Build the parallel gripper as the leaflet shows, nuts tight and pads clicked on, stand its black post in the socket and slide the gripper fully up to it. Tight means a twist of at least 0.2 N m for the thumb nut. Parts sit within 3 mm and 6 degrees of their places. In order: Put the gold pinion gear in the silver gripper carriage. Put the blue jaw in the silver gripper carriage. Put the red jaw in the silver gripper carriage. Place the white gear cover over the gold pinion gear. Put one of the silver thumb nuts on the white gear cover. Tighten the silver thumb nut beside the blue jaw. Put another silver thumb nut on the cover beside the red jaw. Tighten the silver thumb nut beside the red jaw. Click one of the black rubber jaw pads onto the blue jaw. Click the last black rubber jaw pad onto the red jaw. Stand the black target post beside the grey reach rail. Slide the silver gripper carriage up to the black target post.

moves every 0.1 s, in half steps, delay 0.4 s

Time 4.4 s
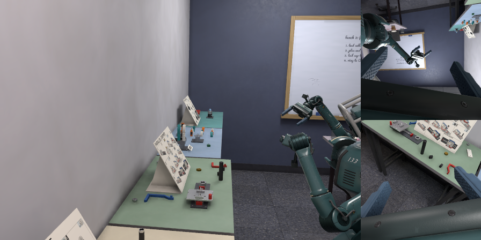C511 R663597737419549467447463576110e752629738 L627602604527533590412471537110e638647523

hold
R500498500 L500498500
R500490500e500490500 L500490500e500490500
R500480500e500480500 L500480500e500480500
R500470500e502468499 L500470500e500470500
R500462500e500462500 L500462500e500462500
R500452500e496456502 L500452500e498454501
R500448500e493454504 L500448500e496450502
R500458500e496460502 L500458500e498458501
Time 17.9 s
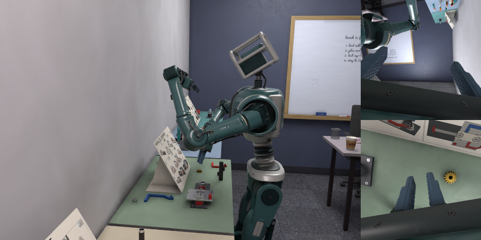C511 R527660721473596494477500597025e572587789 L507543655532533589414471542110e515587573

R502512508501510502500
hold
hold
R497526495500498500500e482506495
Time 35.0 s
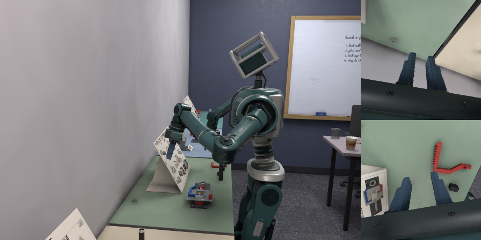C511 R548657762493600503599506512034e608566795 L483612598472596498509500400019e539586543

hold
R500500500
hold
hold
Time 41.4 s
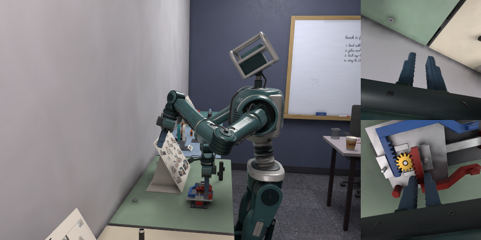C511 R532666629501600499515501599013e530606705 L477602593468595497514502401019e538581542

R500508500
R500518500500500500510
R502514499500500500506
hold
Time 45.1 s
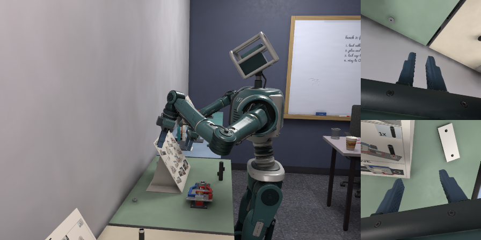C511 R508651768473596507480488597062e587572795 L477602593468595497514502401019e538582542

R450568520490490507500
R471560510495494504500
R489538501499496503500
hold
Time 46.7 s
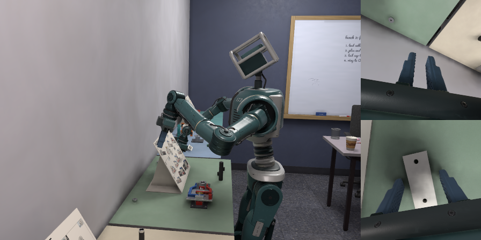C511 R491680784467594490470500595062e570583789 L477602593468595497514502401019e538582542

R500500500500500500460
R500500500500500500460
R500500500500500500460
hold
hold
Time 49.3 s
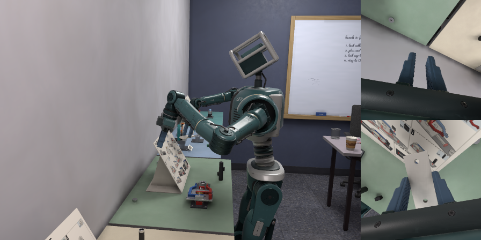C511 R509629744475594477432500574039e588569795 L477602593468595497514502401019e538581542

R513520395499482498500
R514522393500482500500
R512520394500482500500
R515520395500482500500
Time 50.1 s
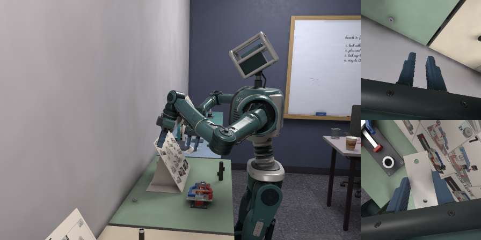C511 R515638698482594472416500554039e554573782 L477602593468595497514502401019e538581542

R511520395498484501500
R512522394498482501500
R512520394500482500500
R511522395500482500500e457516399
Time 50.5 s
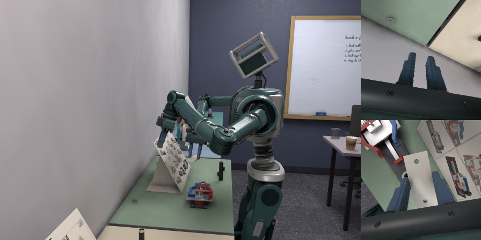C511 R517642678485594470410500544039e540576770 L477602593468595497514502401019e538582542

R511524395499482503500
R511526396499482503500
R512530398500484500500
R510536406500484500500
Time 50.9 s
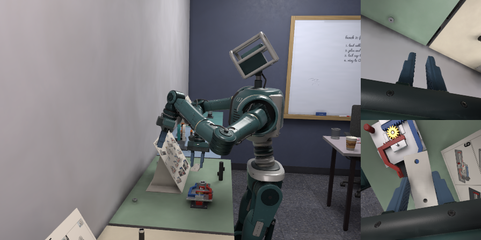C511 R520648652490594468405501530039e525583744 L477602593468595497514502401019e538581542

R507542432498486501500
R503542461498490501500
R500528487
hold
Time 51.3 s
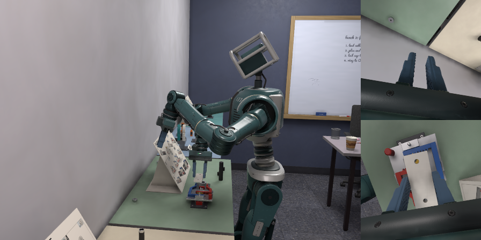C511 R523654630494594467402500518039e522588723 L477602593468595497514502401019e538581542

hold
hold
hold
R500500500
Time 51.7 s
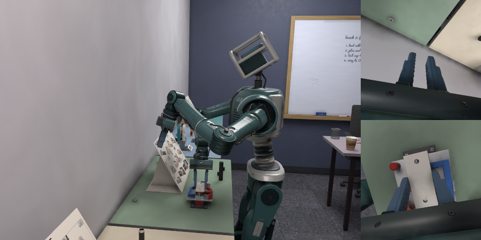C511 R524660625496594466401500514039e523592717 L477602593468595497514502401019e538581542

R499504498
R498510496500502500500
R496512497
R499510498
R500508500
R500508500
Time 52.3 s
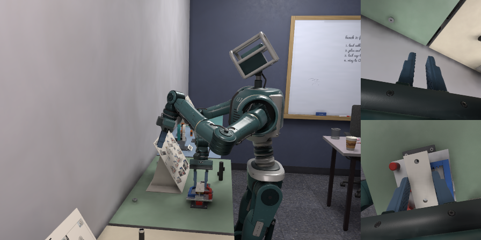C511 R524660625496594466401500514039e523592717 L477602593468595497514502401019e538581542

R500506500
R500504500
hold
hold
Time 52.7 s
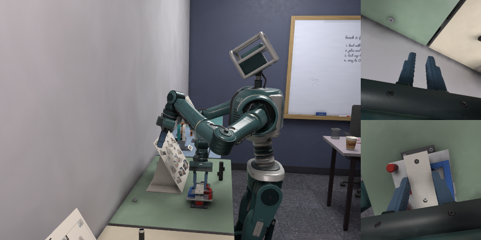C511 R523662624495594466401500515039e523594717 L477602593468595497514502401019e538581542

hold
R500510500
R500520500498500501510
R500518500
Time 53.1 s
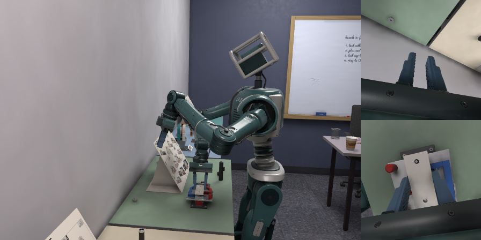C511 R523663624495594466401500515039e523594717 L477602593468595497514502401019e538581542

R500506500501500502500
hold
R500500500500500500500
hold
hold
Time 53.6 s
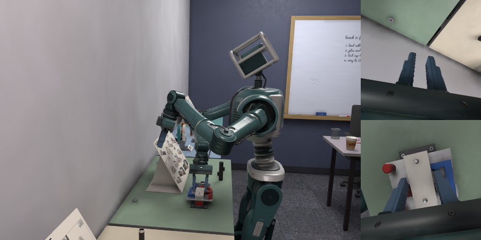C511 R523666624495594466401500515049e524595717 L477602593468595497514502401019e538581542

hold
R500480500 L486526513498502501529
R500460504502504499500 L472552529499506503500
R494454538505516502500 L460572542501510502500
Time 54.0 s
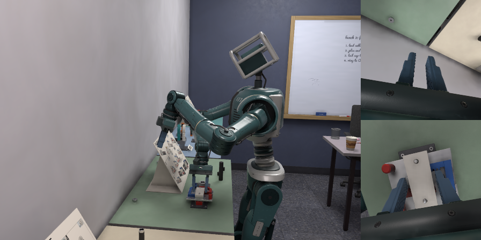C511 R523666624495594466401500515049e524595717 L477602593468595497514502401019e538581542

R488460575508528503500e492464555 L457578544501510502500
R483470597509534505500 L456582546499510503500
R482482605509536505500 L457582548500510504500
R482490609509538505500 L455586549502512504500
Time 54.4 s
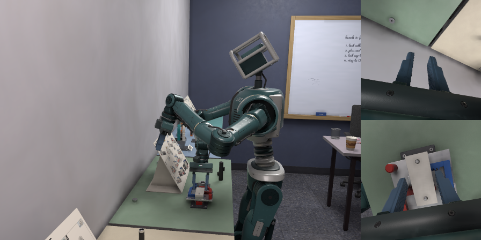C511 R523661625494594467401500517049e523592719 L473609597467594498511501401033e535585546

R484492608507538505500 L456584546501512502500
R485494610504538505500 L456584546499510503500
R485494610504538503500e532486587 L455584549500510504500
R488494606501536497500e538482586 L456582546501510506500
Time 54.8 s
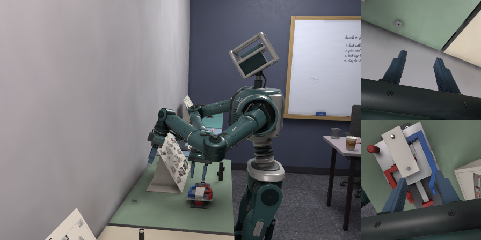C511 R520656643484595474408495538049e523587731 L465624606466594500505501400048e531591551

R487494605500536496500 L457584544499510507500
R486496607502536495500 L459588543499510507500
R486494607502536495500 L460586542499510507500
R487494605502536499500 L471578528500508504500
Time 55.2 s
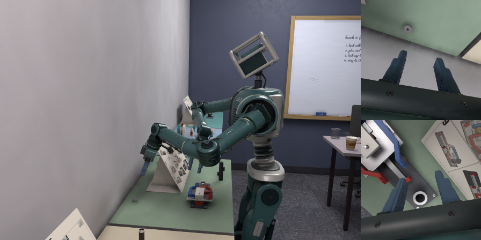C511 R516654669475595484424491564049e530584754 L454644617464593503495501400048e526601563

R486494603501536502500e561480566 L482564518500506504500
R488496588502532504500 L490536507
R490496570502524504500
R494498538501512502500
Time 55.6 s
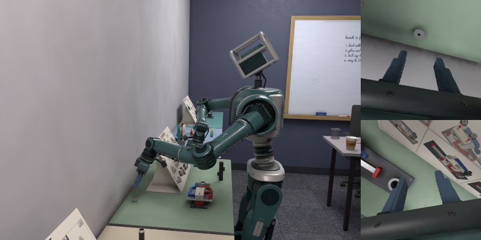C511 R513653689475596490440493580049e539582767 L447660624461592505489500401048e524606571

hold
L500500500
hold
R500500500 L500504500
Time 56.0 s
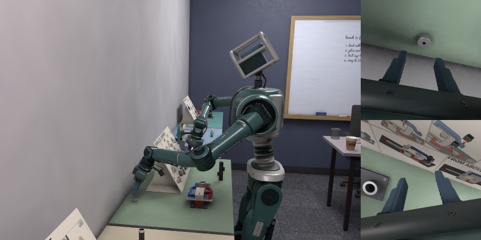C511 R511652708471596497460491591049e550579779 L444669627460591506486500401048e523609576

L502526499
L503548496
L501554497
L499546498
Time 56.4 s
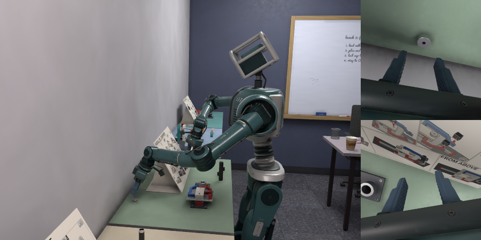C511 R510652710471596497461491592049e551579780 L444669627460591506486500401048e523609576

L500528500
hold
hold
R500500500500502500500
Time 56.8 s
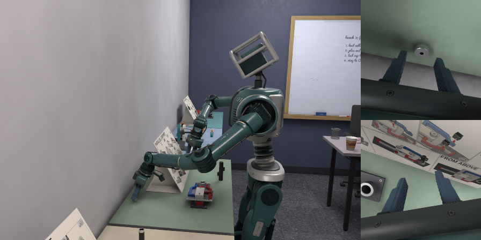C511 R510652710471596497461491592049e551579780 L444676626460591506486500401048e524611577

hold
R500500500500500500500
L500500500500500500460
L500500500500500500460
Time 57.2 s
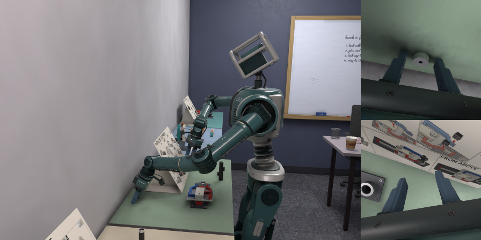C511 R510652710471596497462491592049e551579780 L444680626460591506486500401048e525612579

L500500500500500500460
L500500500500500500463
hold
hold
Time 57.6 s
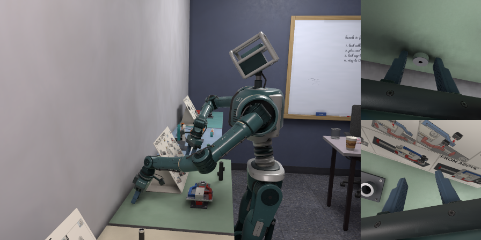C511 R510652710471596497462491592049e551579780 L444680626460591506486500401037e525612579

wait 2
L500484500
L506466499500504500500
L532452498500524500500
L564450495500544500500
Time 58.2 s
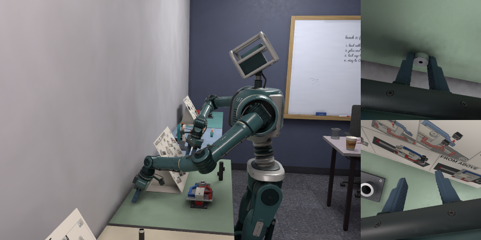C511 R510652710471596497462491592049e551579780 L444680626460591506486500401025e525612579

L588458493500554500500
L598466492500558500500
L603474492500558500500
L605474491502560499500
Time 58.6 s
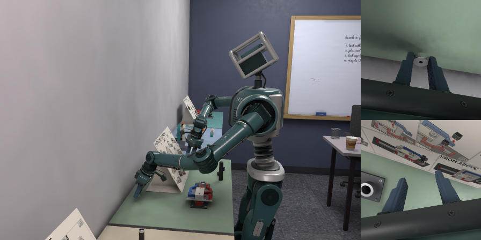C511 R510652710471596497462491592049e551579780 L451671626461591512471500404025e527610569

L607478490501560497500
L607478490499560498500
L605478491500558500500
L607478490502558499500
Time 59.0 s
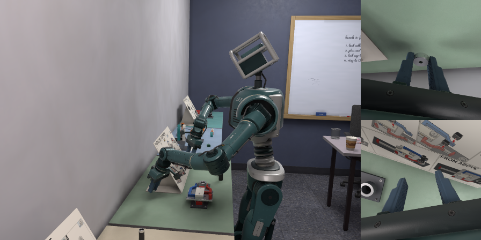C511 R510652710471596497462491592049e551579780 L472665624468591526435499424025e537604553

L608480489502560499500
L610482488499560498500
L607486487499558498500
L603494487500556500500
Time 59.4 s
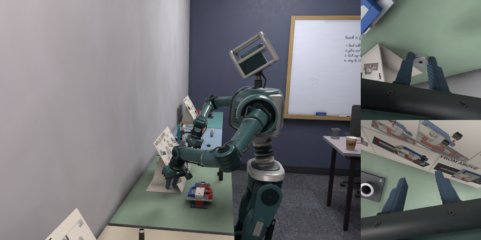C511 R510652710471596497462491592049e551579780 L494660622482591537409499458025e547596541

L581512489502546499500
L555526493501534497500
L525522497499518498500
L508510498500506500500
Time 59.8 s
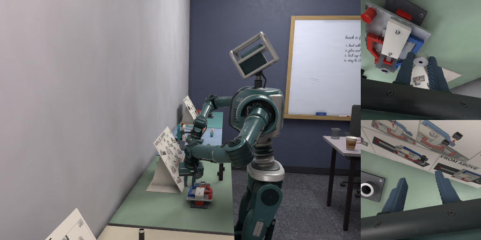C511 R510652710471596497462491592049e551579780 L513657619497591540400499493025e553590536

hold
hold
L501508502
L501514502498500501500
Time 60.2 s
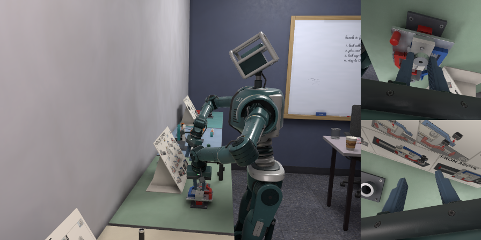C511 R510652710471596497462491592049e551579780 L523661618506591540401500514025e556589534

L501514502
L500508500
L500508500
L500508500
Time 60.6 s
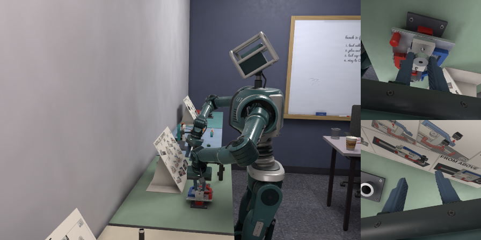C511 R510652710471596497462491592049e551579780 L523662618505591540401500514025e556589534

L501506502
hold
hold
L501502502500514500500e488498503
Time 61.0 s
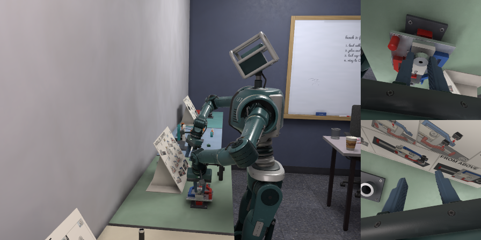C511 R510652710471596497462491592049e551579780 L523664618505592540401500514025e556590535

L501502502500530500500
L501502502500536500500
L501502502500536500500
L501502502500536500500
L503500501500536500500
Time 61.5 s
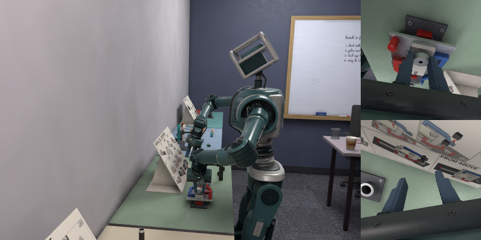C511 R510652710471596497462491592049e551579780 L523664618507592540401500517025e555590535

L503498501500538500500
L503494501500534500500
L501494502500522500500
hold
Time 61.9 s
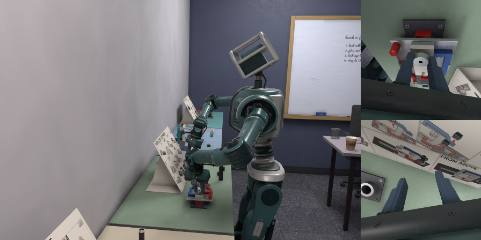C511 R510652710471596497462491592049e551579780 L523664618517592536409500542025e552592537

L501494502
hold
L501494502502500499510
L501494502502500499508
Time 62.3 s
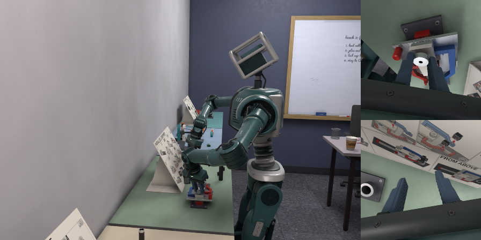C511 R510652710471596497462491592049e551579780 L523664618524592531421500561025e548594539

hold
hold
L499502498497494499500
L499504498484458490500
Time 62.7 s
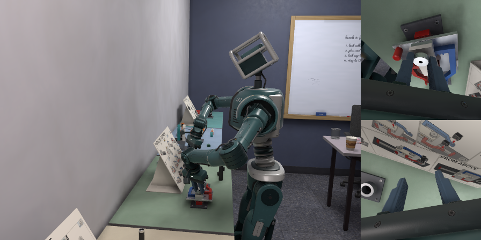C511 R510652710471596497462491592049e551579780 L524663619525591532421500561033e548593539

L502504499472420478500
L500504500468400476500
L499502498466394476500
L499502498467394478500
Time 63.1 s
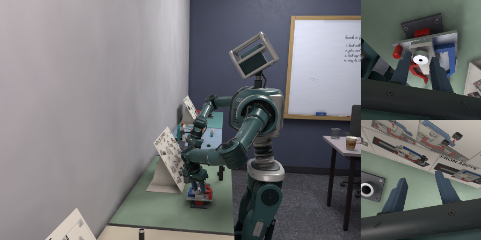C511 R510652710471596497462491592049e551579780 L523663618524592531418502558033e548593539

L500502500468392480500
L500504500472390483500
L500504500472390485500
L499502498473390486500e495508507
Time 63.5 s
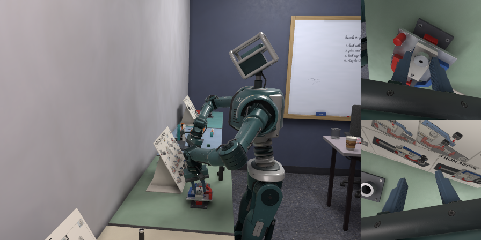C511 R510652710471596497462491592049e551579780 L523664618519595524406524477033e548595540

L499502498476390487500
L499502498477388489500
L500504500479388493500
L500502500479388494500
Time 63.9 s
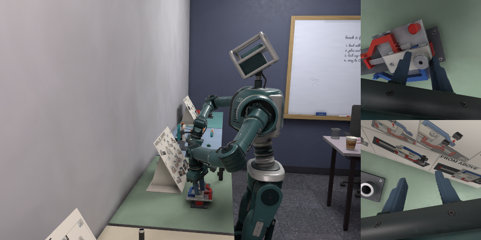C511 R510652710471596497462491592049e551579780 L523665618514597518446523419033e548597541

L500502500482388495500
L499502498484388499500
L499502498485386501500
L500502500487386502500e502522513
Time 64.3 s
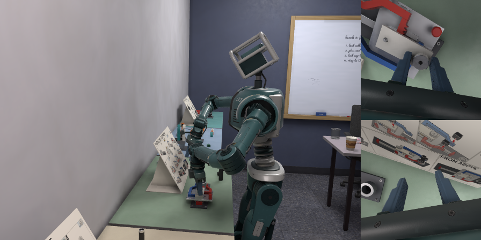C511 R510652710471596497462491592049e551579780 L523665618508599511524509403033e547600543

L500502500488394503467
L499502498493432504500
L500500500498474501500
hold
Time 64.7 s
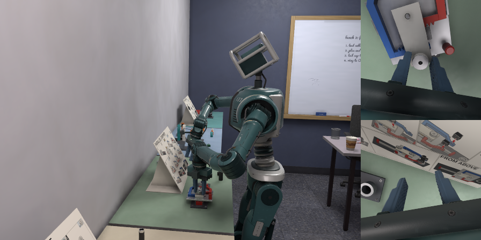C511 R510652710471596497462491592049e551579780 L523665618502600503591500460033e548606546

L502500499500508500500
L502500499500550500500
L502500499500594500500
L502500499498616501500
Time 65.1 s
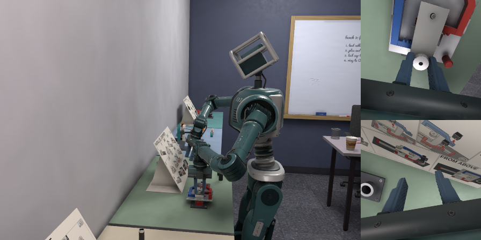C511 R510652710471596497462491592049e551579780 L523666618500600500599500489025e549608547

L502500499498620501500
L502500499500620500500e483474497
L502500499500620500500
L502500499500620500500
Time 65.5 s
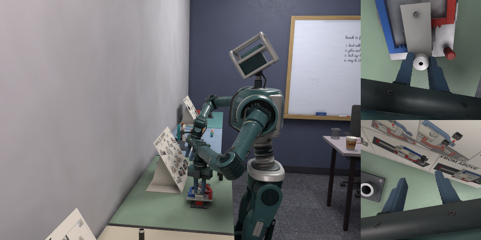C511 R510652710471596497462491592049e551579780 L523666618500600500585500448025e547607546

L502500499500622500500
L502500499500622500500
L502500499500620500500
L502500499501618502500
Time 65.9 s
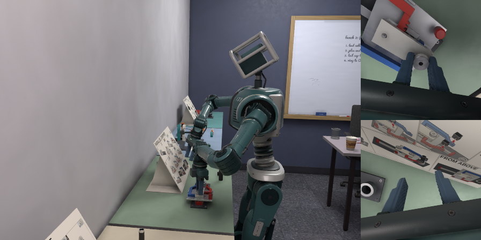C511 R510652710471596497462491592049e551579780 L523666618500600500504500400025e544601546

L502500499501620502500e486476498
L502500499500620500500
L502500499500620500500
L502500499500620500500
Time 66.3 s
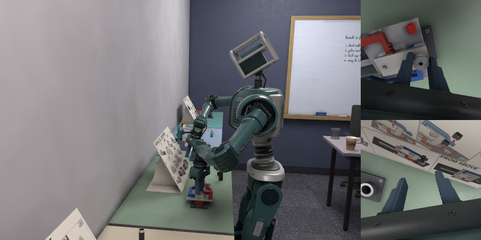C511 R510652710471596497462491592049e551579780 L523666618500600500426500433025e541598546

L502500499498620501500
L502500499498620501500
L502500499500620500500
L502500499500622500500e487480502
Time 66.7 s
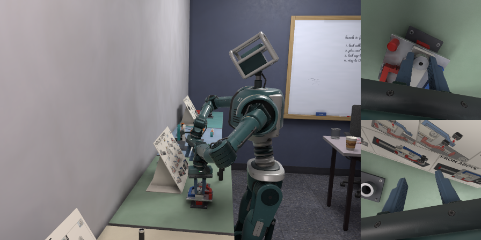C511 R510652710471596497462491592049e551579780 L523666618500600500400500503025e539595546

L502500499500620500500
L502500499500620500500
L502500499500620500500
L502500499500620500500
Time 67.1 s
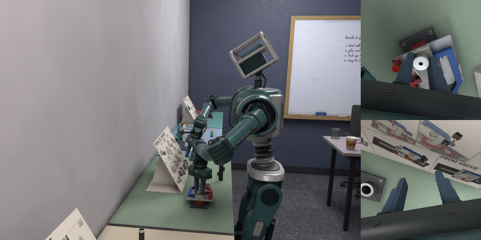C511 R510652710471596497462491592049e551579780 L523666618500600500447500585025e536591546

L502500499500612500500e488480503
L502500499500572500500
L502500499500528500500
hold
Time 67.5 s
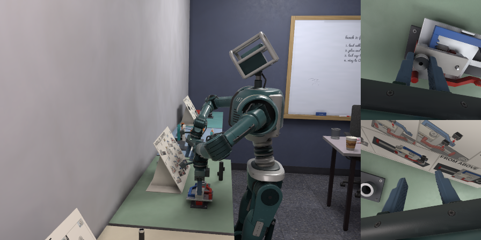C511 R510652710471596497462491592049e551579780 L523666618500600500519500598025e535589547

hold
L502498499500500500510
L502498499500498500508
hold
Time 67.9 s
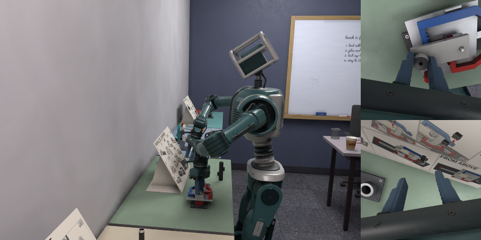C511 R510652710471596497462491592049e551579780 L523666618500600500559501581025e533586548

hold
L498500501500492500500
L500500500500454500500
L500500500500410500500
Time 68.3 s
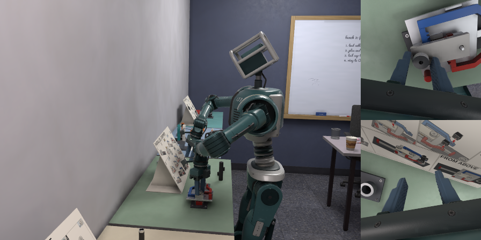C511 R510652710471596497462491592049e551579780 L523666617500600500559501581033e533586547

L500502500500386500500
L500500500500384500500
L500500500500380500500
L500500500500382500500e509512496
